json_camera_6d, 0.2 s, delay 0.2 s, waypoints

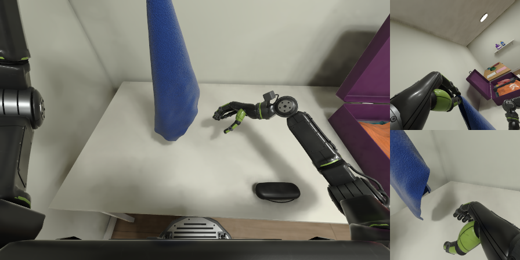R 104 -27 578, -70 64 30, -42 -72 55, 64, tips 15 7 124, 21 86 125, 4 86 125, -13 87 122, -28 89 109. L -78 -300 239, 74 26 62, -63 60 49, 0, tips 17 -40 125, 22 -55 127, 4 -45 124, -12 -47 122, -28 -49 109. Base. Head 0 52. Camera 586, 0 -62 -79
{"right": {"position": [0.104, -0.027, 0.578], "rotation": [-0.572, -0.259, -0.778, -0.424, -0.720, 0.550], "gripper": 0.064, "thumb": [0.015, 0.007, 0.124], "index": [0.021, 0.086, 0.125], "middle": [0.004, 0.086, 0.125], "ring": [-0.013, 0.087, 0.122], "little": [-0.028, 0.089, 0.109]}, "left": {"position": [-0.078, -0.300, 0.239], "rotation": [0.244, 0.754, -0.610, -0.628, 0.603, 0.493], "gripper": 0.000, "thumb": [0.017, -0.040, 0.125], "index": [0.022, -0.055, 0.127], "middle": [0.004, -0.045, 0.124], "ring": [-0.012, -0.047, 0.122], "little": [-0.028, -0.049, 0.109]}, "base": [0.000, 0.000, 0.000], "head": [0.001, 0.906]}

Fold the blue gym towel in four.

{"right": {"position": [0.054, -0.013, 0.590], "rotation": [-0.524, -0.330, -0.785, -0.378, -0.735, 0.562], "gripper": 0.064, "thumb": [0.015, 0.007, 0.124], "index": [0.021, 0.087, 0.125], "middle": [0.004, 0.087, 0.125], "ring": [-0.013, 0.087, 0.122], "little": [-0.027, 0.089, 0.110]}, "left": {"position": [-0.078, -0.300, 0.240], "rotation": [0.256, 0.751, -0.609, -0.623, 0.610, 0.490], "gripper": 0.001, "thumb": [0.020, -0.081, 0.102], "index": [0.019, -0.029, 0.114], "middle": [0.005, -0.036, 0.119], "ring": [-0.012, -0.048, 0.122], "little": [-0.028, -0.050, 0.109]}, "base": [0.000, 0.000, 0.000], "head": [-0.001, 0.907]}
